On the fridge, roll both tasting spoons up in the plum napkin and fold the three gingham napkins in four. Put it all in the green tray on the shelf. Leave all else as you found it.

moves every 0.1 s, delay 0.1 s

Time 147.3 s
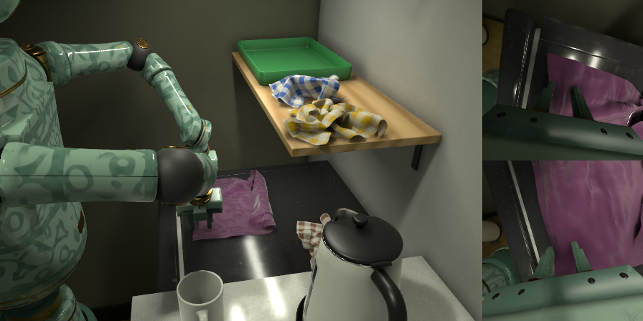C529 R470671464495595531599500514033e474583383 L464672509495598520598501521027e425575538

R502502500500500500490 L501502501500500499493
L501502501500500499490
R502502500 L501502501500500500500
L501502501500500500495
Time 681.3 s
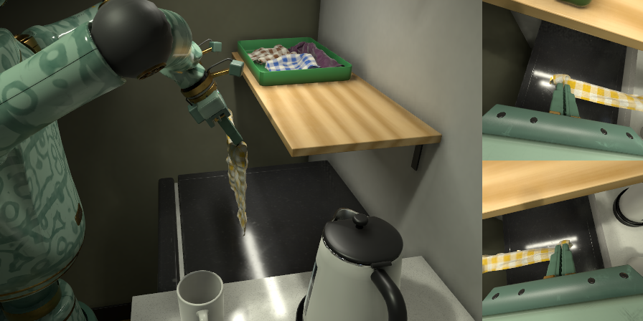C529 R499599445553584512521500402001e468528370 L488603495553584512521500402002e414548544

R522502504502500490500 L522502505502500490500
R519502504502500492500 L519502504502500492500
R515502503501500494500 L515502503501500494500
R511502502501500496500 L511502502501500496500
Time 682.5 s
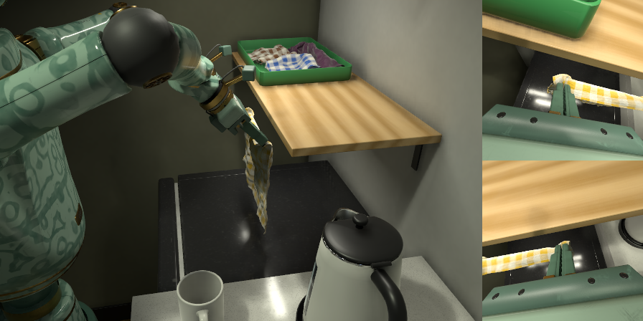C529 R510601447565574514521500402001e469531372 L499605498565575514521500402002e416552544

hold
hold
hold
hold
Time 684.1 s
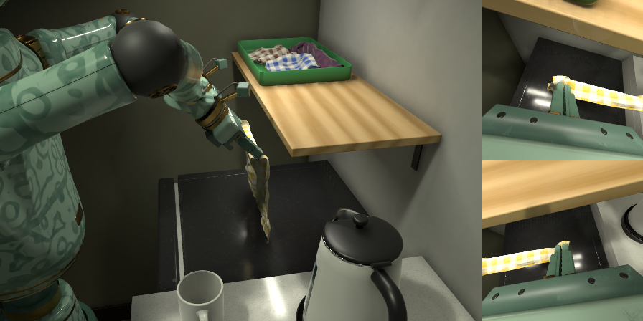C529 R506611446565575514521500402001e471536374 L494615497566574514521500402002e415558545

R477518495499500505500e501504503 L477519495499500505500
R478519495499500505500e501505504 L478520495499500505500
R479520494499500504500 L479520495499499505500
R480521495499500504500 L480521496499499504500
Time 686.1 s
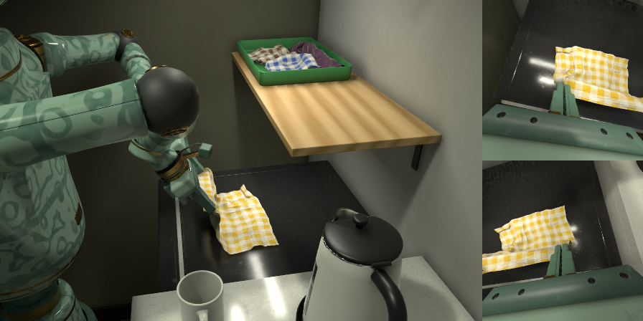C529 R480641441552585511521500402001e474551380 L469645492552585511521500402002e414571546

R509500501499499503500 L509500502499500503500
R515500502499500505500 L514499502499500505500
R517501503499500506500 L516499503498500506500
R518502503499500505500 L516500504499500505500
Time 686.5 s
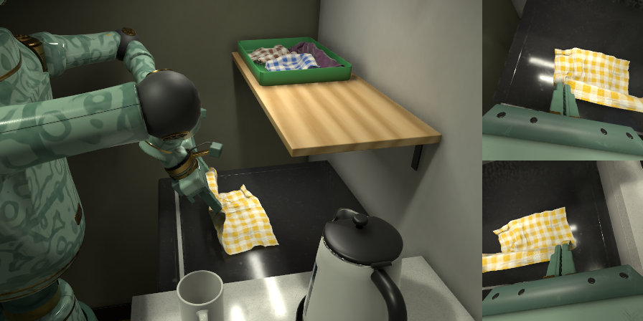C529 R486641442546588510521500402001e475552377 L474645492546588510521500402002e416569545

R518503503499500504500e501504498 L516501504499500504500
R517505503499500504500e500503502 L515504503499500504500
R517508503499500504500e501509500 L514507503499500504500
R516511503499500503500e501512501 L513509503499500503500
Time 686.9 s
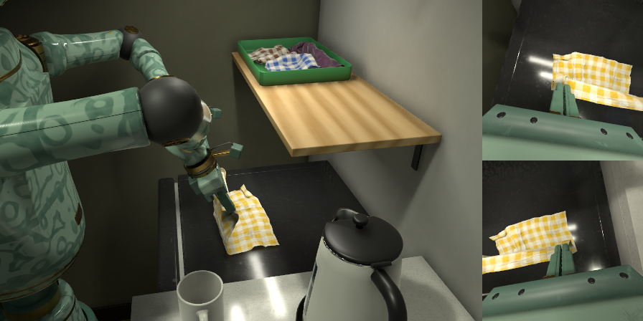C529 R493644443540591509521500402001e475555377 L481647494541591509521500402002e420568542

R516513503499500502500 L513510503499499502500
R515513503500500502500 L513510503500500502500
R515512503500500502500 L513510503500500502500
R515512502 L513510503500500502500
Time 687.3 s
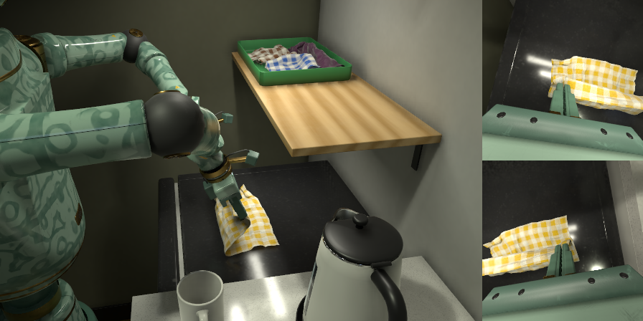C529 R500649445537592508521500402001e475560378 L486652495537592508521500402002e423570539

R514513502499500501500 L512511503
R514514503499500501500 L512512503500500501500
R514515503500500501500 L512512503499500501500
R513515502500500501500 L511511503499500501500
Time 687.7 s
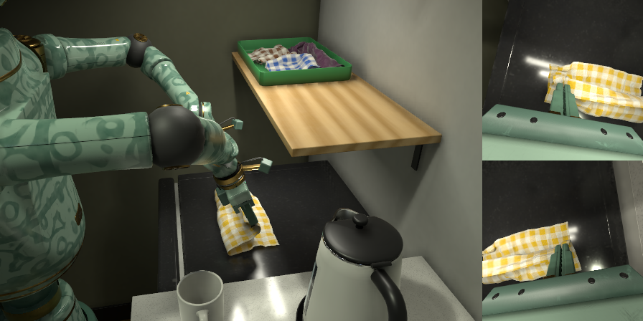C529 R506655446535593508521500402001e475567380 L492657496535593508521500402002e426573536

R512515502500500501500 L510511502500500501500
R510513502499500501500 L509510502
R509512501 L507510502500500501500
R507509501500500501500 L506507502
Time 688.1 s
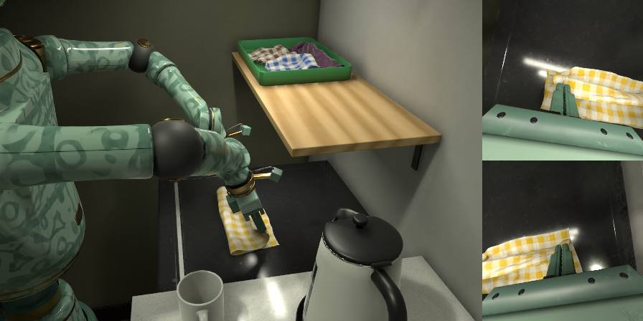C529 R511661447534594507521500402001e473573383 L496662497534594507521500402002e428575533

R504506501 L504505501
R502502500
hold
hold
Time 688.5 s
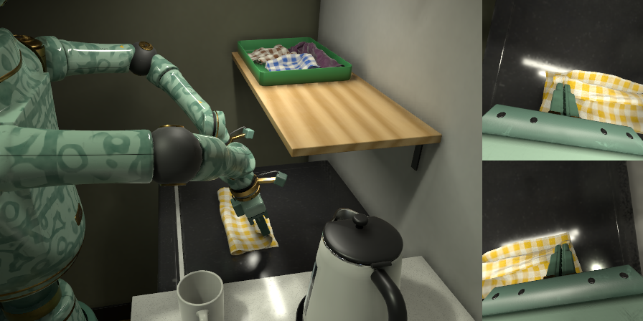C529 R512663447533594507521500402001e473575384 L497663497534594507521500402002e429576532

hold
R495496499 L496496499
R490491498 L491492498
R485487496 L486488498
R482484496 L483486497
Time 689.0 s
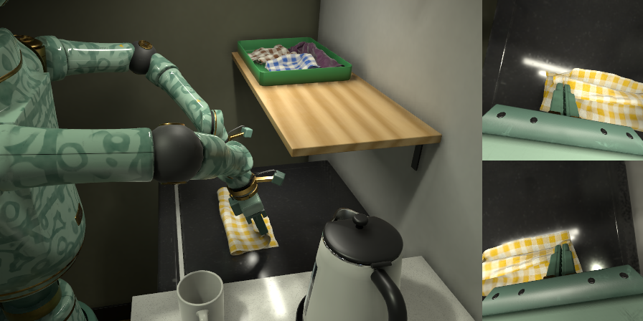C529 R509661447533594507521500402001e474571382 L495661497534594507521500402002e427575535

R480483495 L481486496
R480483495 L480487496
R480483495500500499500 L480487496
R479483496 L480487496500500499500
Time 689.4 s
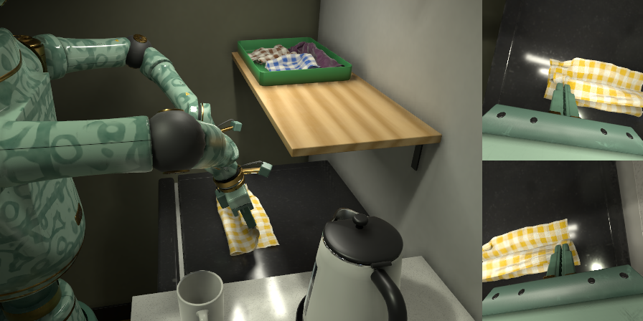C529 R501654445533594507521500402001e475564378 L487655496534594507521500402002e423571539

R478485495500500499500 L480489496
R477487495 L480490496501500499500
R477489495500500499500e499485499 L480492495e494493505
R476490495 L480494495
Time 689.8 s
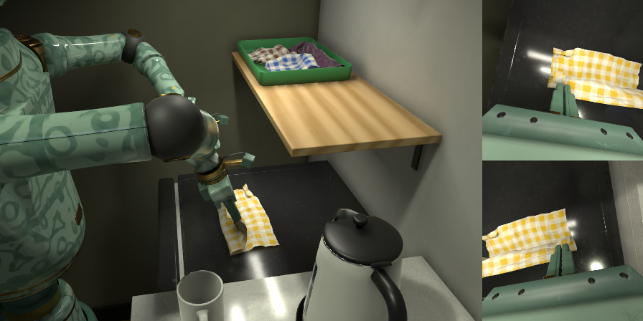C529 R492648443535593508521500402001e475558377 L479651494536593507521500402002e419569542

R475492495500500499500 L479495496500499499500
R475495495500500499500 L479497496
R478499495 L481500496501500499500
R481502495500500499500 L483503496501500499500
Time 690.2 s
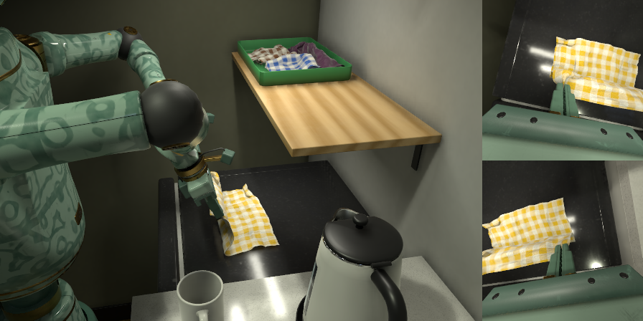C529 R482645441537593508521500402001e475554377 L470649492537593508522500402002e416569544

R485504496 L487504496
R489503498500500499500 L491503498500500499500
R498502500 L499502500
R506501501 L506501502500500500500
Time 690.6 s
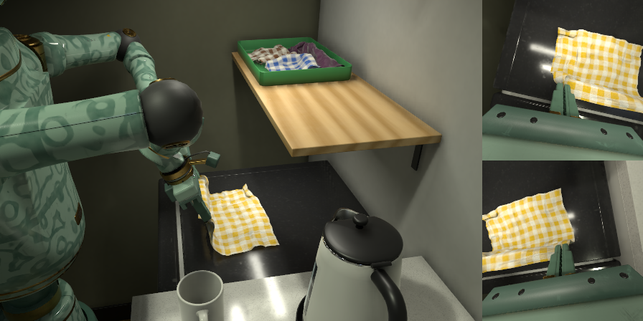C529 R477647440538592508521500402001e475555378 L465650491538592508521500402002e415570545

R513502503499500501500 L512501503500500501500
R516502504 L515501504500500501500
R517503504500500501500 L515502504500500501500
R516504503500500501500 L514503503500500501500
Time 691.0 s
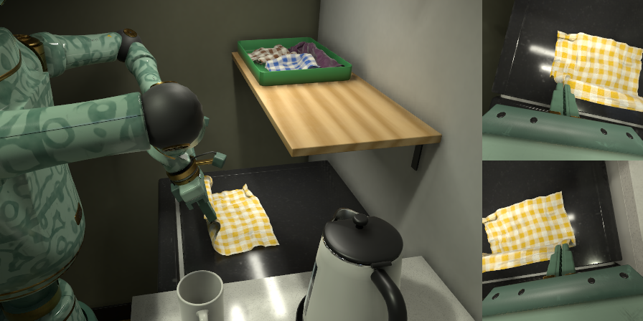C529 R482648441537593507521500402001e475557377 L470651492537593508521500402002e417570544

R516507503 L513504503
R516509503500499501500 L513506503500500501500
R515510503 L513507503
R514510502500500501500 L512507503
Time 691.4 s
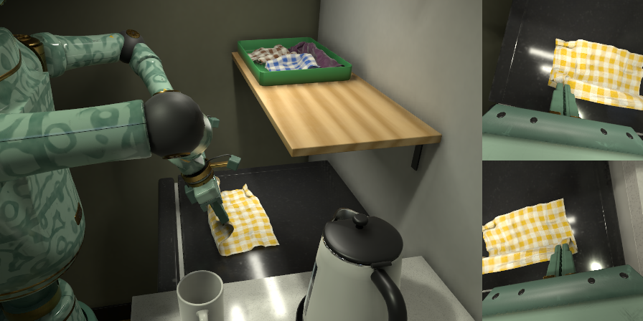C529 R489651443535593508522500402001e475561377 L476654493535593508521500402002e420571542

R514511502 L511507502499500501500
R514510503 L511508503
R514511503499500501500 L512509503
R515511503 L512509503500500501500
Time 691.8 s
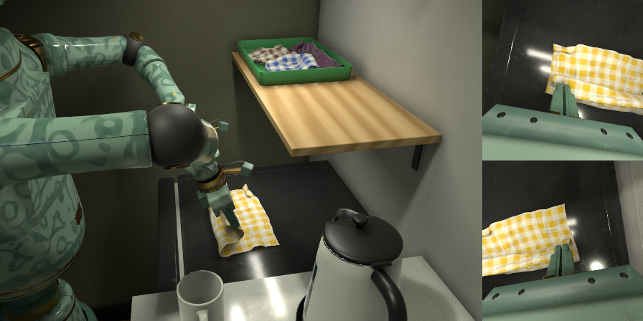C529 R495655444534594508521500402001e475565379 L481657495534594507521500402002e422573540

R514511502e498508506 L511509502
R513511502 L510509503
R511511502500500500500 L509508502
R509510502 L508507502
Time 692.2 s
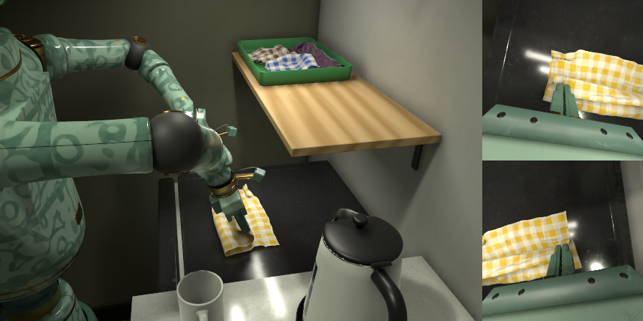C529 R501661445533594507521500402001e474569381 L486661496533594507521500402002e425575537

R507507501 L507505502
R505505500 L504504501
hold
R500500500 L500500500
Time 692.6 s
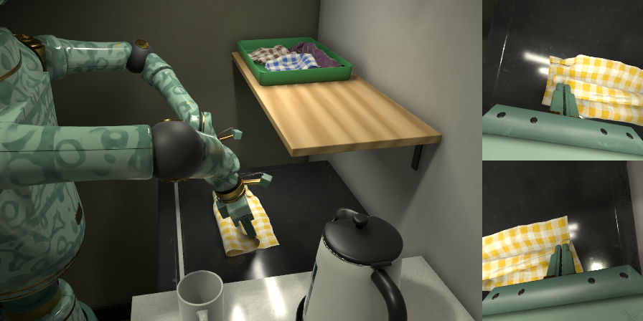C529 R504664446533594507521500402001e474572382 L489664496533594507521500402002e426576536

hold
hold
R501500500500500500510 L500500500500500500510
R502500500500500500519 L502500501500500500518
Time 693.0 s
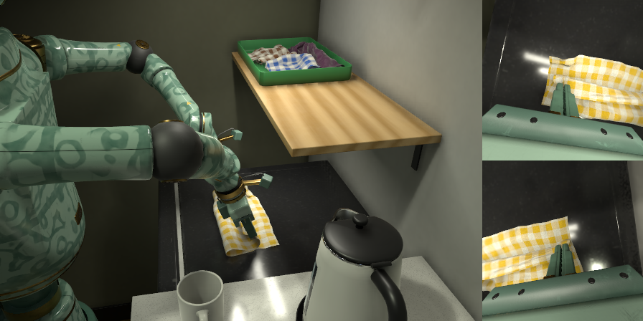C529 R504664446533594507521500402012e474572382 L489664496533594507521500402007e426576536

R503499501 L503499501
R504499501 L505499501
R505499501 L505499501
R505499501500500499503 L505499500500500499504
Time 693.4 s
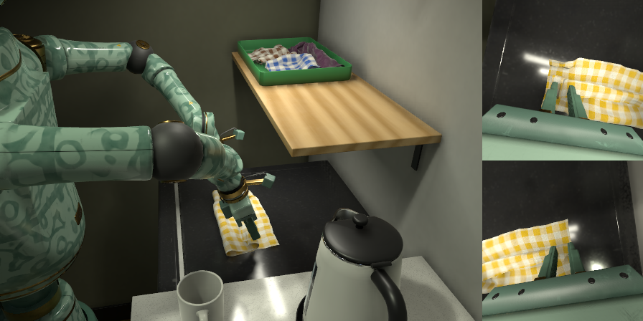C529 R506664446533594507521500402020e473572383 L491664497533594507521500402020e426576535

R504498501 L505498500
R503498500501500499500 L504498501501500499500
R503498500 L503498501
R502499500500500499500 L502499500500500499500
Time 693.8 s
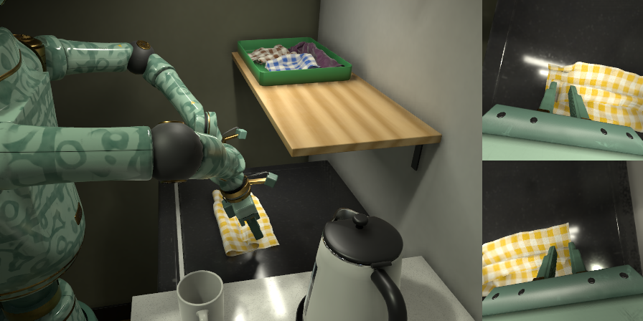C529 R508663446534594508521500402023e473573382 L493663497534594508521500402024e427576535

hold
hold
hold
hold
R499499499500503501500 L498498500500497501500
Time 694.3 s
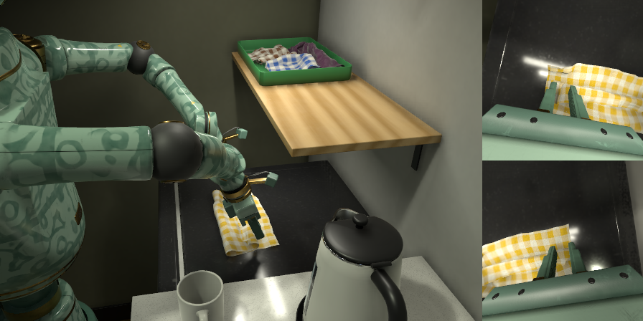C529 R508663446535593507521500402023e473573383 L493663497535593507521500402024e427576535

R497498497500507502497 L497498501500493502496
R496497496500511503500 L496497502499489503500
R495496495500513503497 L494497502499487503500
R495496495499514504500 L494496502499485503500
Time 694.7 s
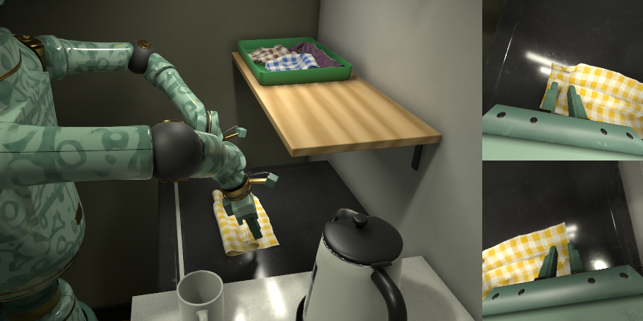C529 R507662445532595503507500400017e473572383 L491662498530595511535500406020e428575534

R494497495499515504500 L494496502498485504496e506493496
R494497496500515504500 L495496501498485504500
R494497496500515504495 L494497501498486503497
R495498497501514504500 L494498500498486503500
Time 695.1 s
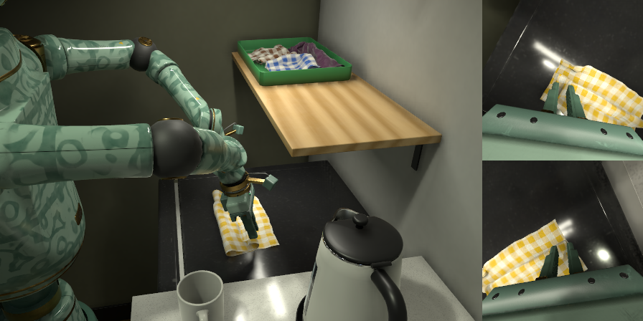C529 R504661443526596496486500401012e473572384 L489661498523596514554500416013e429573533

R494499498501514504500 L495498500498486503500
R494499497501514504500 L495499499497486503500
R494499498501513503497 L495500499497487503497
R495500499502513503500 L495500499497487503500
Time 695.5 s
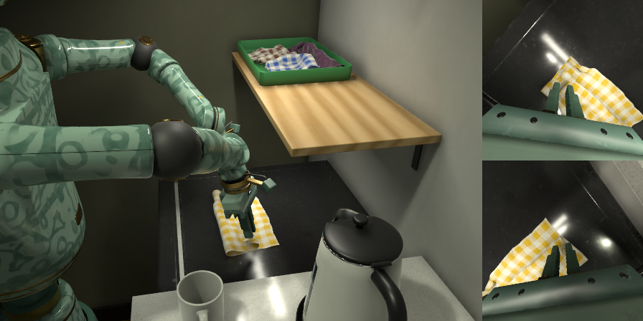C529 R502661442520598493466500406009e473573385 L487661498516598515570500428010e430573532

R494500500502514504500 L495500498497486502500
R494500499502515504500 L495500498497485502500
R494500500502514504500 L495500497496486502500
R494500500502514504500 L495500497496486503500
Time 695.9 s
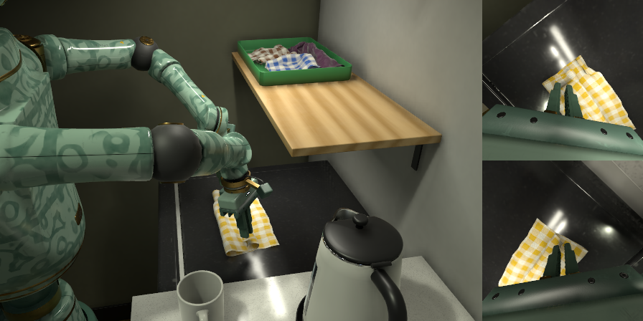C529 R500661442513599492448500415009e473574384 L485661498510599513583499444010e431573531

R494500501502515503503 L495500497496486503497
R495500501502515503503 L496500497497485502500
R495500501502515503488 L496500497497485501492
R494500501502515503500 L495500497497485501500
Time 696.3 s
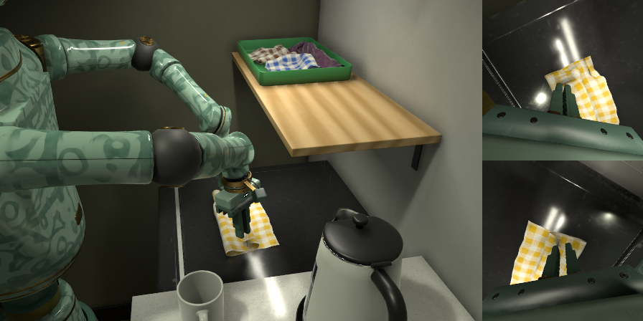C529 R498661443507599493431500428008e472576384 L483661496504599510593500463000e431573531

R493501502503514502500 L496500497497486501500
R494501502503514502500 L496500496497486501500
R494501502502514502500 L496501496497486501500
R494500502502516501500 L496501496497484500500
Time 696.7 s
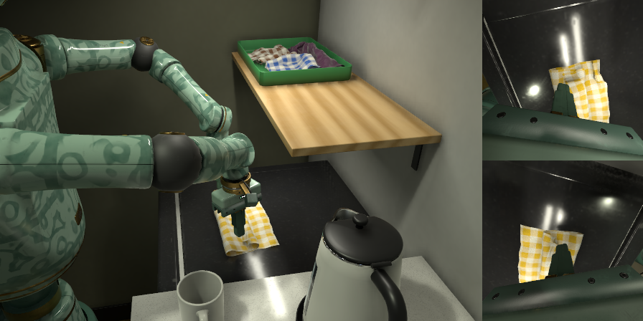C529 R495661444503600495417500444000e473577383 L482662495501600506599500483000e431573531

R493501503502517500500 L496501496497483499500
R493502503503518500500 L497502495497483499500e501496500
R493504503503518500500 L497504494497482499500e500498500
R494505503503516500500 L498505494498484498500
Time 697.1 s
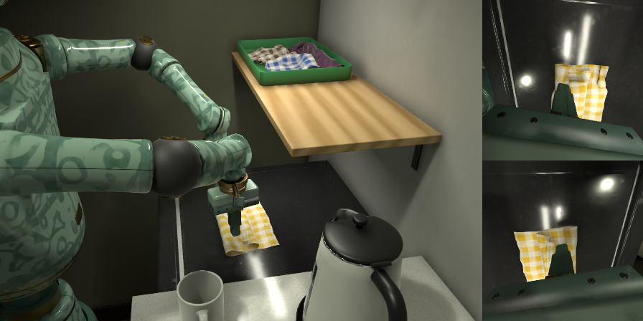C529 R493662445502600498406501467000e473579382 L481663493501600502600499508000e431572531

R495507503502513499500 L498507495498487498500
R496509502501507499500 L498509497499492499500
R497511501501503500500 L499511499
R499511500 L499512499
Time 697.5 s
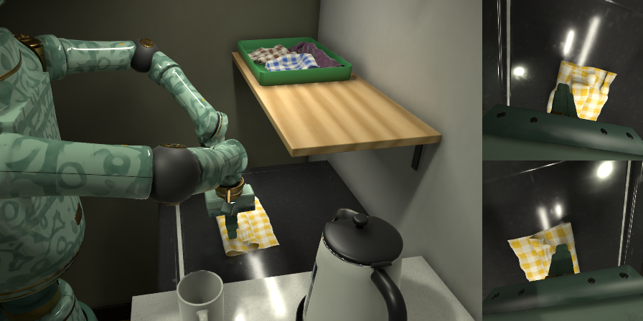C529 R491666446502600500402502479000e472582382 L480666492503600501598497521000e431575531

R500510500 L500511500
R500508500 L500507500
R500504500 L500504500
R500503499 L499503500
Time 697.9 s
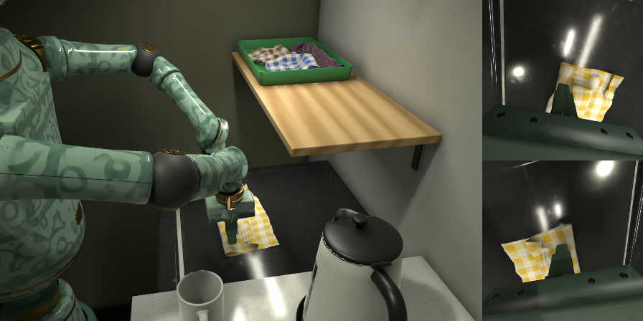C529 R491670446502600501402502479000e471584382 L480670492503600501598497521000e431577530

R500503499 L499504500
R500503500 L500504500
R499503500 L500503500
L500502500
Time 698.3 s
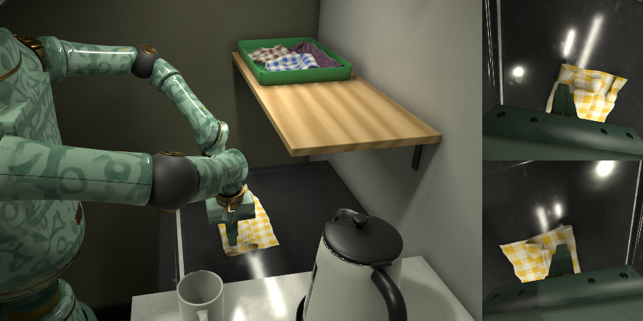C529 R491671446502600501402502479000e471585383 L480672492503600501598497521000e431578529

R500501500 L499502500
R500501500
hold
hold
L500500499
